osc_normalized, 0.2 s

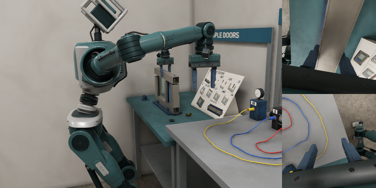R 460 -400 332, 0 0 -100, -100 0 0, 59. L 443 459 243, 0 0 -100, 98 18 0, 44. Base. Camera 152 -1419 546, 6 97 -22, 100 -7 -4

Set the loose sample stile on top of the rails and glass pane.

[0.000, 0.000, 0.000, 0.000, 0.000, 0.000, -0.07, -0.001, 0.002, -0.053, 0.000, 0.000, 0.000, 0.38, 0.000, 0.000, 0.000]
